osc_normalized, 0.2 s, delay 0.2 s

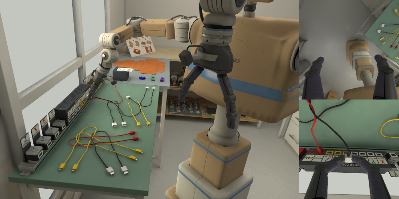R 377 -553 119, 33 -28 -90, 64 77 0, 14, tips 0 -17 146, 0 13 146. L 377 161 363, 0 0 -100, 0 -100 0, 126, tips 0 75 146, 0 -74 147. Base. Camera 749 447 583, -54 -73 -42, -81 58 5

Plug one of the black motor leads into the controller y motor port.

[0.126, 0.161, -0.159, 0.000, 0.000, 0.000, 1.00, 0.000, 0.044, -0.031, 0.000, -0.062, -0.056, 0.000, 0.000, 0.000, 0.000, 0.000, 0.000, -1.00, 0.000, 0.000, 0.000, 0.000, 0.000, 0.000, 0.000, 0.000, 0.000]
